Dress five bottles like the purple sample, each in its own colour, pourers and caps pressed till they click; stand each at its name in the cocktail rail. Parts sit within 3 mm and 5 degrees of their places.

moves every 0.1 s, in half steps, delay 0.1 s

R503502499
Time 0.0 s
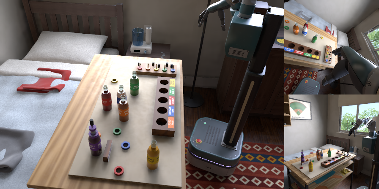C539 R590619542501600500408501539096t515488623i521606624m504606625r487607622l472604602e616569615

hold
Ri501500500r500489501l500498501
Ri502500500m501500500r500458494l502476507
Ri502500500m502500500r502437467l506446496
Rm502500500r503449447l507439468
Rr502477457l505461455
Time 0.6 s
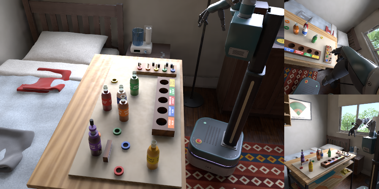C539 R590619542501600500408501539096t515488623i523605624m505606625r488550603l476563606e616569615

Rl501489465
Rr500500496l500500486
Ri501498501r500501495l500501494
R502500501t500506501i500491501m500494500l501501496
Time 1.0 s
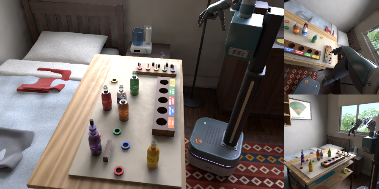C539 R590619542501600500408501539096t515488623i523606624m506606625r490540570l478538563e616569615

R502498501t500511501i500486501m500488500e515492500
Rt500511501i500488500m500488500r500500499e517490501
Rt500512500i500490500m500488500
R503500499t500513500i500489500m500488500
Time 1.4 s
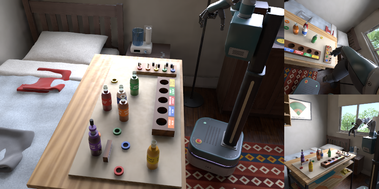C539 R590619542501600500408501539079t515499624i523591625m506594625r490540566l479539560e618568615

Rt500512500i500490500m500488500
Rt500506500i500496500m500495500
Rt500504500i500498500m500495500
Rt500506500i500496500r500500499
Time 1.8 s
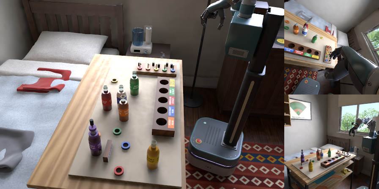C539 R590619542501600500408501539056t515511624i523581626m506583625r490540566l479539560e618568615

R504504500t501525496i499486498m500487497r500500497l500500498
Rt500503500i500498500m500498500r500499500l500499500
Rt500495500i501504500m500502500r500500501l500500501
R503502499i501508501l500500501
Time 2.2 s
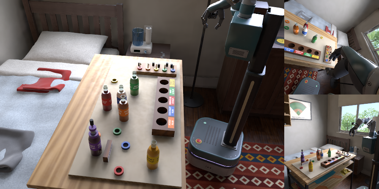C539 R590619542501600500408501539036t515523623i523574625m506575625r490540565l479539559e618568615

hold
R503500499i500501500
R503490499e502488501
R503474499e502470501
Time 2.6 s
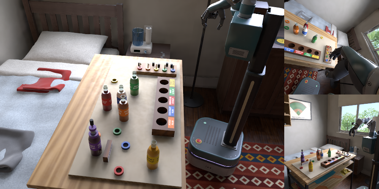C539 R590619542501600500408501539050t515515624i524580626m506580625r490540566l478539560e618567614

R502458501e502456501
R502450501e504452502
R503448499e504454500
R503454499e504456500
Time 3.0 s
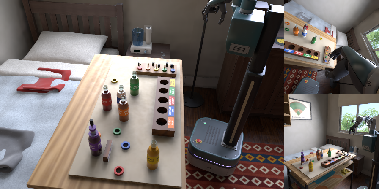C539 R590609542501600500408501539050t515514624i524580625m506580625r490540566l478539560e618558615

R503460499e502456501
R502472501e500456500
R502486501e498470499
hold
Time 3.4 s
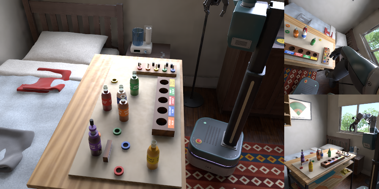C539 R590601542501600500408501539050t515514624i524580625m506580625r490540566l478539560e618550615

hold
R503502499
hold
hold
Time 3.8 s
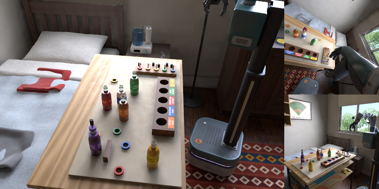C539 R590602542501600500408501539050t515514624i524580625m506580625r490540566l478539560e618550614

Re484510502
Re467520501
Re462524501
hold
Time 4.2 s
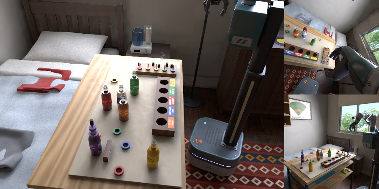C539 R590601542501600500408501539050t515514624i524580625m506580625r490540566l478539560e613553615

hold
hold
hold
B500502502
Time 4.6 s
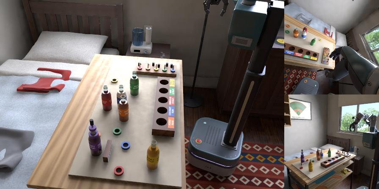C539 R590601542501600500408501539050t515514624i524580625m506580625r490540566l478539560e612554614

B501508506
B502516512
B503524518
B503532524
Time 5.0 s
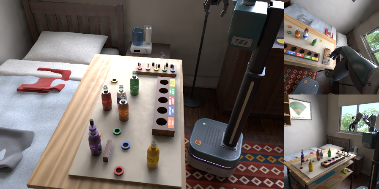C539 R589601536501600500407501536050t515514624i524580625m506580625r490540566l478539560e608554608

B503539529
B504544533
B504549537
B504554541
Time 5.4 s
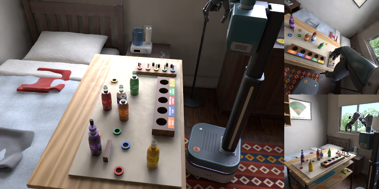C539 R585602513501600500404501528050t515514624i524580625m506580625r490540566l478539560e598554588

B504558544
B505560546
B505562547
B505563547
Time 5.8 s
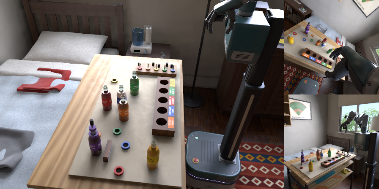C539 R584602482501600500401501515050t515514624i524580625m506580625r490540566l478539560e587554558

B504563547
B504561547
B504559545
B505556543
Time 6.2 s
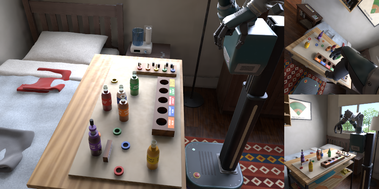C539 R587602450501600501400501501050t515514624i524580625m506580625r490540566l478539560e579554526

B505552539
B504547536
B503542532
B503536528
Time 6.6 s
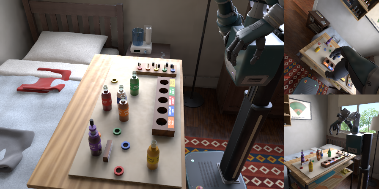C539 R592602425501600501400501491050t515514624i524580625m506580625r490540566l478539560e577554500

B503529522
B503521516
B502513510
hold
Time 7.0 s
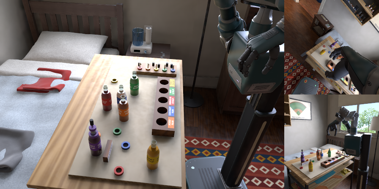C539 R595602413501600501401501486050t515514624i524580625m506580625r490540566l478539560e576554488

hold
hold
hold
hold
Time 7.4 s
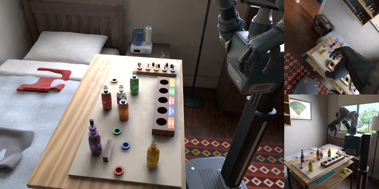C539 R595601414501600500401501486050t515514624i524580625m506580625r490540566l478539560e576554487

hold
hold
hold
hold
E494500
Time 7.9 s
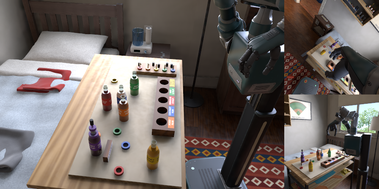C539 R595602413501600501401501486050t515514624i524580625m506580625r490540566l478539560e576554487

E475500
E453500
E443500
E454500
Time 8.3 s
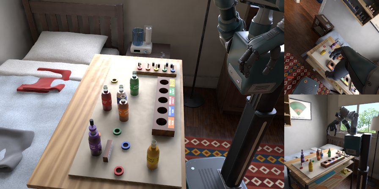C539 R595602413501600501401501486050t515514624i524580625m506580625r490540566l478539560e576554487

hold
hold
hold
hold
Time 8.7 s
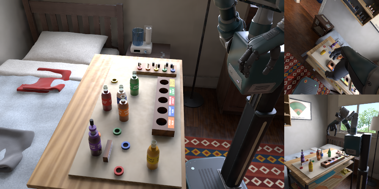C539 R595602413501600501401501486050t515514624i524580625m506580625r490540566l478539560e576554487

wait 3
R500502500
R495500493499498499500
R486498485496496496500
R475496477493494493500
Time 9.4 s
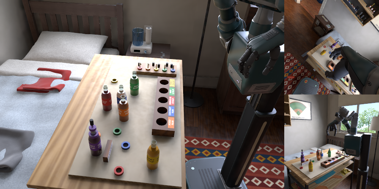C539 R594601412502600499401502484050t515514624i524580625m506580625r490540566l478539560e575555487

R461494468490492491500e462524498
R448494459488490489500e450532496
R435496453485490490500e445540496
R420500448482490490500e440546498
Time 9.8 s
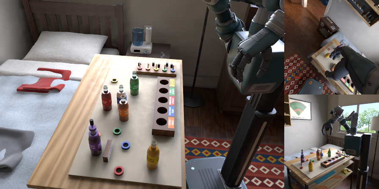C539 R584600403509599492403507478050t515514624i524580625m506580625r490540566l478539560e565561486

R406504446481490491500e436556500
R392512447481490491500e433564500
R378524448481490494500e433574500
R365538453481492497500e433584500
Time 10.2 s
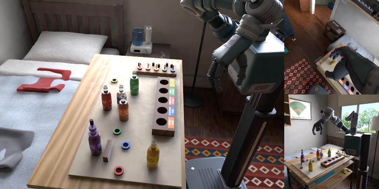C539 R558603390518596479406510468050t515514624i524580625m506580625r490540566l478539560e552574486

R356554458483494498500e438592501
R349572465486496501500e442600502
R346592475488498505500e448608502
R346612487493500507500e456614504
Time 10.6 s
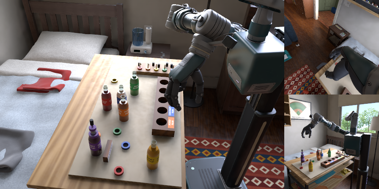C539 R531616383518594472407508465050t515514624i524580625m506580625r490540566l478539560e539595486

R353632497498500509500e465616504
R364648508503500511500e475614507
R379662519506498514500e482612508
R397670526509498514500
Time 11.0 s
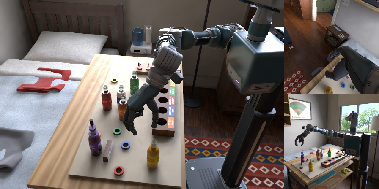C539 R502645384513596473407502464050t515514624i524580625m506580625r490540566l478539560e534619487

R414672533513496512500e500608506
R432670541516496512500e507608504
R449664543519494512500e513596506
R464652543519494512500e516580506
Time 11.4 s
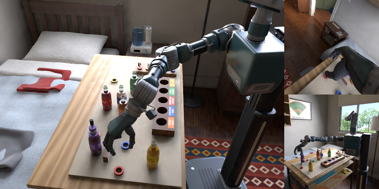C539 R487680392506599484408500461050t515514624i524580625m506580625r490540566l478539560e535640489

R478636540517492507500e517568505
R488618538516494506500e517558505
R495596533513494506500e514546505
R499574526512494505500e513534503
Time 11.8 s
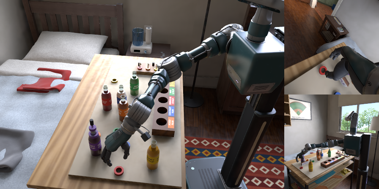C539 R483706401501600497410500456050t515514624i524580625m506580625r490540566l478539560e538654490

R501552517507496504500
R502528510
R502510504501500501500
hold
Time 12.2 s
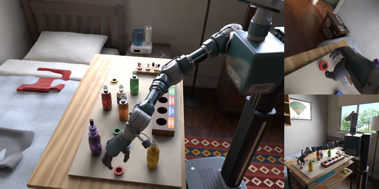C539 R483712403500600500411500454050t515514624i524580625m506580625r490540566l478539560e539657491

hold
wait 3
R501498501
hold
hold
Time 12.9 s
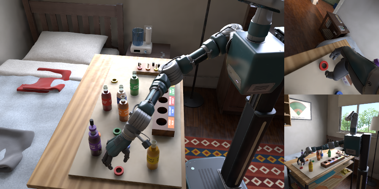C539 R483711403500600500411500454050t515514624i524580625m506580625r490540566l478539560e539657491

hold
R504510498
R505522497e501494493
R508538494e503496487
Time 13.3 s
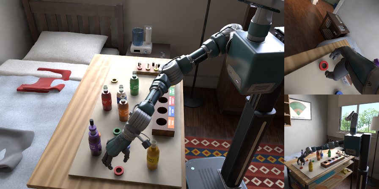C539 R483713403500600500411500454050t515514624i524580625m506580625r490540566l478539560e539657490

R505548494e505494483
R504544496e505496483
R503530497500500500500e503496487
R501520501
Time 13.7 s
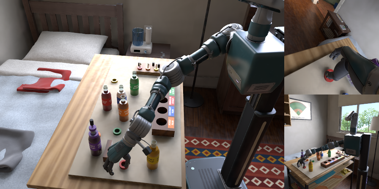C539 R484720402500600500411500454051t514514624i524580625m506580625r490540566l478539560e540656487

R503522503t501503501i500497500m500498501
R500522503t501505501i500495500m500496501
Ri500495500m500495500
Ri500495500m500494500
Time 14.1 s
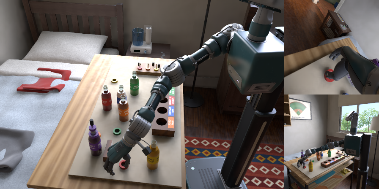C539 R484720402502600500411501454046t514515624i524575625m506576626r490540566l478539560e541656486

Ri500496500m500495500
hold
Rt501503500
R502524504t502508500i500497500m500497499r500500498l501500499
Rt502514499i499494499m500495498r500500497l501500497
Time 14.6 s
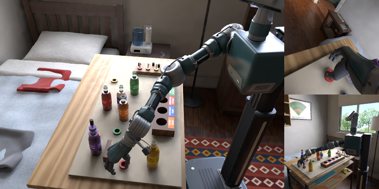C539 R484720402502600500411502454042t514515624i524571625m506571626r490540566l478539560e541656486

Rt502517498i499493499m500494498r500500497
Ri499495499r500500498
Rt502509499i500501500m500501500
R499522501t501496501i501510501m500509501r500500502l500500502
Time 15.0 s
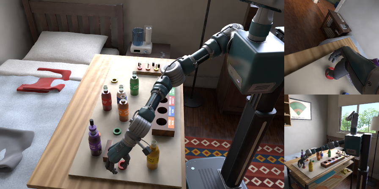C539 R484720402502600500411502454024t514526623i523564624m506565624r490540563l479539557e541656486

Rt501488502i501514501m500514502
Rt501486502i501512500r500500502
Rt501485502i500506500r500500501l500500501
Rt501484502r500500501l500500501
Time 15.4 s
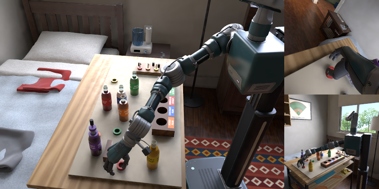C539 R483720401501600500411501454040t514524623i524579625m506579626r490540565l479539559e541656486

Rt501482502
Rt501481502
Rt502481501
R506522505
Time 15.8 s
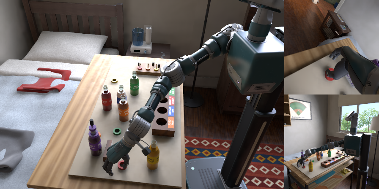C539 R483720401501600500411501454048t514517624i524580625m506579626r490540566l478539559e541656486

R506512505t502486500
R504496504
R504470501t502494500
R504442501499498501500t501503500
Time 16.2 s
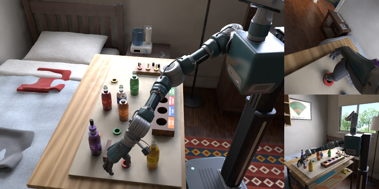C539 R483719402502600501411502455062t516502624i524579625m506579626r490540566l478539559e540655488

R504444501499488501500t499510500
R501462501499476501500t499510500
R501488501500474500500t499507500
R501504501500480500500t500504500
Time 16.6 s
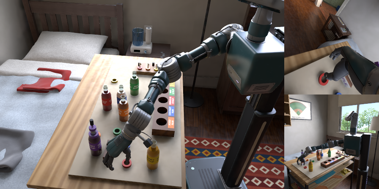C539 R484710402501600500416500445053t515511624i524579625m506579626r490540566l478539559e537652492

R503514500500490500500
R503512500
R503508500
hold
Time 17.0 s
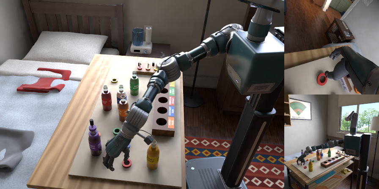C539 R484711402501600500420501440051t515514624i524579625m506579626r490540566l478539559e537653492

hold
hold
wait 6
R507498507500490500500
R512496513500478500500e487492526
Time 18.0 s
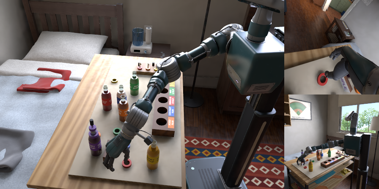C539 R484712402501600500420501439051t515514624i524579625m506579626r490540566l478539559e537653493

R515496519500470500500e485492535
R518494519500464500500e485488538
R518496519500460500500e487490536
R518496519500460500500e489492533
